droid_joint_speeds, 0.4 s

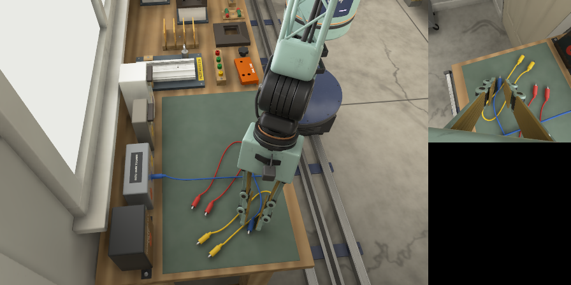R joints 27 61 87 3 11 -4, 921 -446 780, 32 -15 -93, -43 -90 0, 27. Torso joints 171. Base. Camera 1227 -571 1546, -58 5 -82, 10 100 0

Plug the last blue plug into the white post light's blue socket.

[0.00, 0.02, 0.00, 0.01, -0.02, -0.01, 0.85, 0.000, 0.000, 0.000, 0.000]
